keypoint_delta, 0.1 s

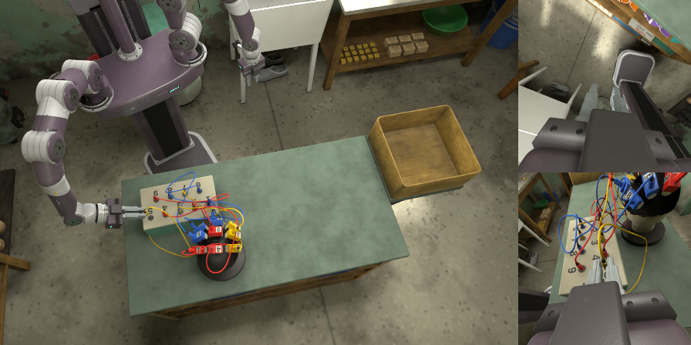R -415 1264 404, 85 50 17, 21 -1 -98, 11. L -24 1195 946, -1 100 0, -86 -1 -52, 26. Base. Camera 1446, 1 91 41, 100 -1 0

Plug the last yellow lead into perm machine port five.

R500506500503500489499500511 L500500500500500501500500501
